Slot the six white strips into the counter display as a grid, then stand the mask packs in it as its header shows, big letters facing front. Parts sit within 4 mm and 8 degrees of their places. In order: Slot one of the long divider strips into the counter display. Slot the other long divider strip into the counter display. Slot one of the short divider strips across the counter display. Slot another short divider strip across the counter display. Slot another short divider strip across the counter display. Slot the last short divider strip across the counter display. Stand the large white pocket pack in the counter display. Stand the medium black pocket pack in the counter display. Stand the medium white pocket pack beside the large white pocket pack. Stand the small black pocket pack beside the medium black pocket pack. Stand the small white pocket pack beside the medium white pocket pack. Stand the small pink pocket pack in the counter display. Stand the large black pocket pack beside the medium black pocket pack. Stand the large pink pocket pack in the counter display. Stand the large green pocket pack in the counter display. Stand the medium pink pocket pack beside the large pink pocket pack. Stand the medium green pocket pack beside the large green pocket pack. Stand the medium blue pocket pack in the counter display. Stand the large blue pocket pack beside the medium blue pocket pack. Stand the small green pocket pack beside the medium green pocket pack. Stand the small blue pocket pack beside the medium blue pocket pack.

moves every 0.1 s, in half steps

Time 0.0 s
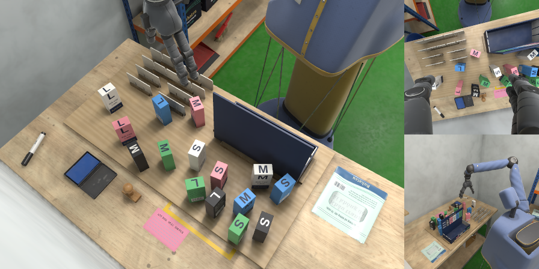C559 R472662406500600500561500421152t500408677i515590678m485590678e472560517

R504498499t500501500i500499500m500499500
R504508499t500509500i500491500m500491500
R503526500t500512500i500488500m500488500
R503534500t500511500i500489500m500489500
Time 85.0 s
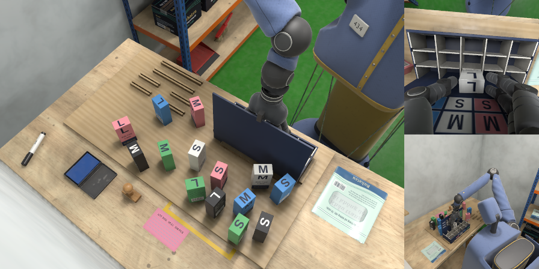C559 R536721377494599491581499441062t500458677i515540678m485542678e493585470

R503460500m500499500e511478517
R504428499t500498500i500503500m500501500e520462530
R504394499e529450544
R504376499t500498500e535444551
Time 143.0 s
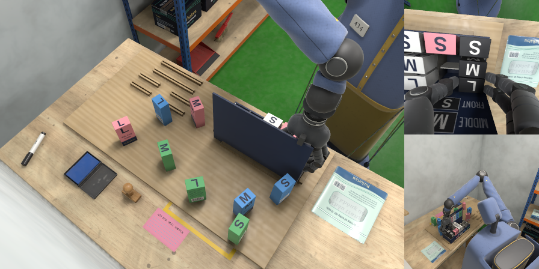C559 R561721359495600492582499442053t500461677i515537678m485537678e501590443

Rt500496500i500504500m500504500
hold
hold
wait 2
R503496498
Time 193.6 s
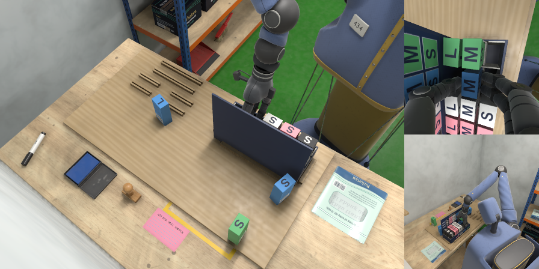C559 R529723393487597480558524578041t500468676i515531678m485531678e495577487

Rt500498500
R503496500
R504484499
R504464499
R504434499t500490500i500509500m500508500e521470540
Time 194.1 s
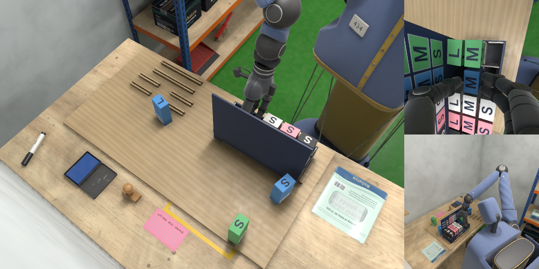C559 R529718394487597480558524578042t500467676i515531678m485531678e496575490

R504404499t500484500i500512500m500512500e534456557
R504382499500502500500t500483500i500511500e540452565
R502374499502506499500t500487499e543452565
R488380507503518498500m500503500e541458562
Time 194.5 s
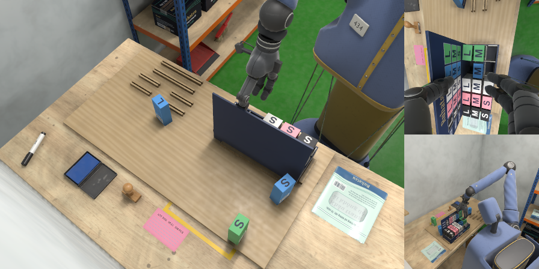C559 R529692394486597481561524576070t500450676i515543678m485542678e506564503

R466392519504536495500t500497500e535470561
R440416531505550494500t500501501e498506557
R416450542504558492500t500505501e468536547
R403484545504564492500t500506501e468534537
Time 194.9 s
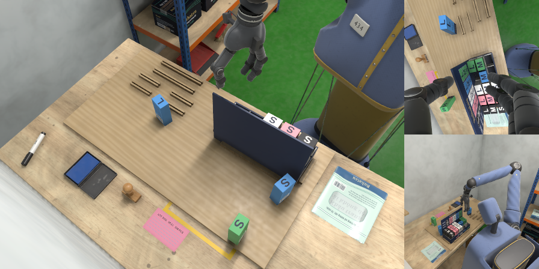C559 R513678402486598488586518547070t500451676i515543678m485543678e507564516

R404504539504564492500t500505500e474528522
R410516534502564493500e474530515
R414524529501564494500e470534510
R414532526501566494500e468538507
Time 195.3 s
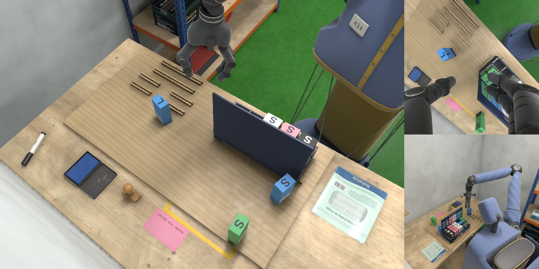C559 R493682409489599495599511501066t500455676i515543678m485543678e501571520

R413538525499566493500e465542507
R413542522498564494500e463546508
R412546517496562495500e461550508
R413556515495562496500e459556506
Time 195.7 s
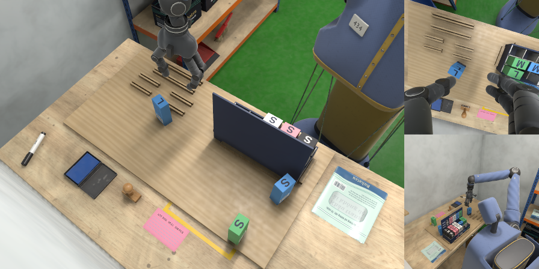C559 R472692413493600498589505454066t500455676i515543678m485543678e493580522

R410564511495562496500e458560505
R422568507496554498500e462558499
R445568504494540499500e466552499
R470556500496528501500
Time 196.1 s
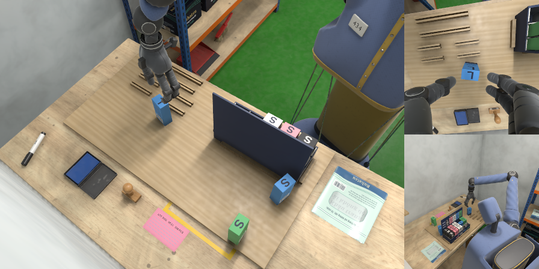C559 R457708415495600497566500425066t500455676i515543678m485543678e485592521

R492540499498516501500
R503524500498508501500
hold
R504498499
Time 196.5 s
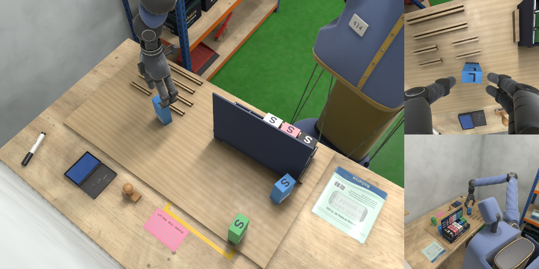C559 R456712415495600496561500421066t500455676i515543678m485543678e483596522

hold
hold
hold
R503520500
R503540500t500504500i500496500m500496500e480536497
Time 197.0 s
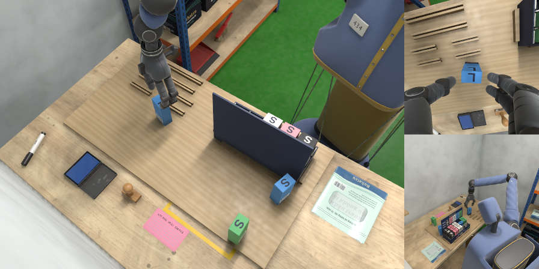C559 R456714415495600496562500421066t500455676i515543678m485543678e482597521

R503542500501498502500t500505500i500495500m500495500e480538497
R503532500t500505500i500495500m500495500
R504516499t500505500i500495500m500495500
Rt500505500i500495500m500495500
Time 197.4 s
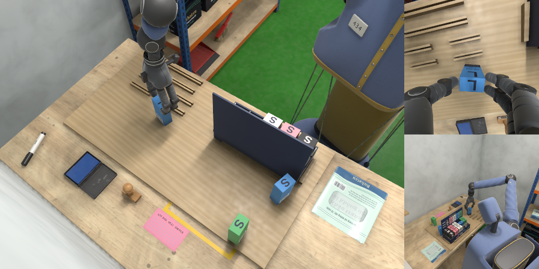C559 R456722415494600496562501422056t500460676i515538678m485538678e479602521

Rt500505500i500495500m500495500
Rt500500501i500495500m500495500
Rt500502500i500499500m500499500
Rt500506499i500497499m500497499
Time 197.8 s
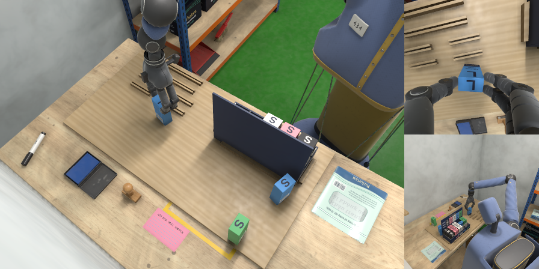C559 R456722415494600496562501422052t500461677i515535678m485535678e479602521

R504494499t500510498i500496499m500496499
R507474502500498500500t500509498i500495499m500495499
R514450505t500509498i500493499m500493499
R535426509498496501500e520470525
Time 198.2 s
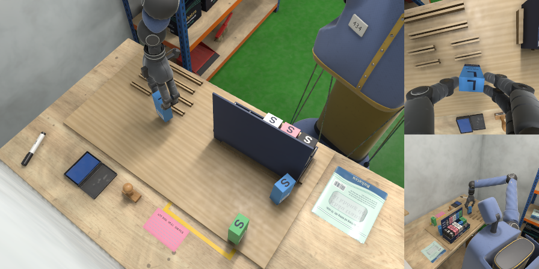C559 R458715415494600496563501422049t500463677i515535678m485535678e481600522

R559412515498492501500e529460534
R582410518498490501500e531460537
R597420514500490503500e530464532
R605432505501490502500e526466520
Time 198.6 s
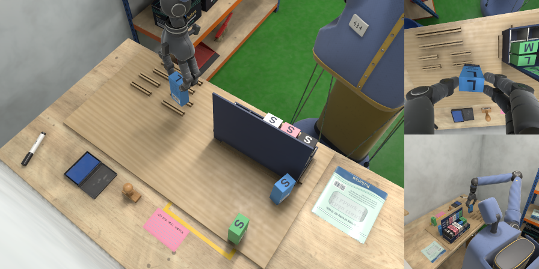C559 R476697419492599494569501427049t500463677i515535678m485535678e488590531

R609440494500488500500e523466507
R612448479500486500500e521466491
R613458466498488501500e520466474
R610470450500488500500e516464452
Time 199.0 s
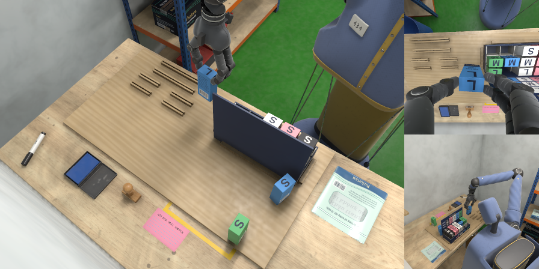C559 R500687414490599492575502434049t500463677i515535678m485535678e494581528

R607478435499488498500e513466435
R598490421499490498500e509472417
R587504413497492500500e505480402
R570526411497494500500e499496394
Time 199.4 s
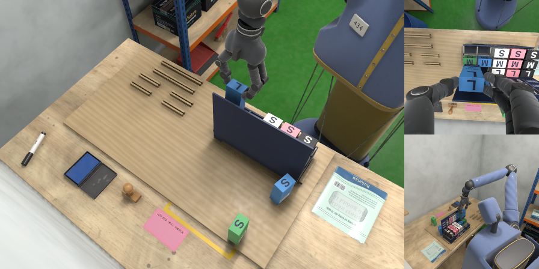C559 R520686397490599491580502439049t500463677i515535678m485535678e497573509

R552544417e493510399
R530560447
R511568479
R505558496
